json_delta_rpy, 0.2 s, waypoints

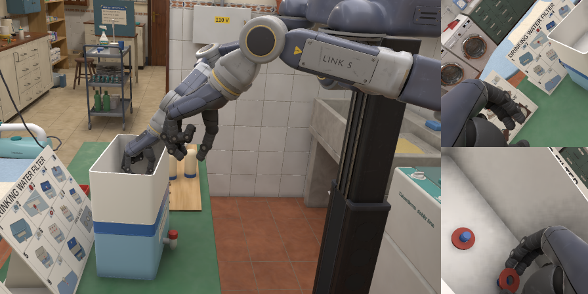R 523 -119 211, -6 -8 -100, 99 13 -7, 25, tips 15 27 124, 23 67 125, 6 67 125, -10 42 58, -22 41 52. L 391 325 471, 0 -1 -100, -94 35 0, 20, tips 15 -30 124, 24 -65 126, 6 -65 126, -10 -40 66, -21 -39 59. Base. Camera 418 972 740, -11 -92 -37, -99 10 6

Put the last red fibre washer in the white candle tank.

{"right": {"position": {"x": -0.2, "y": 0.5, "z": -4.6}, "grip": 0.10, "thumb": {"thumb_x": 0.0, "thumb_y": 6.5, "thumb_z": -1.4}, "index": {"index_x": 0.2, "index_y": -1.3, "index_z": 0.0}, "middle": {"middle_x": 0.0, "middle_y": -5.0, "middle_z": -2.0}, "ring": {"ring_x": 0.0, "ring_y": 1.0, "ring_z": -1.0}, "little": {"little_x": 0.5, "little_y": -0.5, "little_z": 0.2}}, "left": {"position": {"x": 0.0, "y": 0.4, "z": -0.1}, "thumb": {"thumb_x": 0.1, "thumb_y": 0.2, "thumb_z": 0.0}, "index": {"index_x": 0.1, "index_y": -0.4, "index_z": 0.0}, "middle": {"middle_x": 0.3, "middle_y": -0.4, "middle_z": 0.0}, "little": {"little_x": 0.2, "little_y": 0.1, "little_z": 0.0}}}
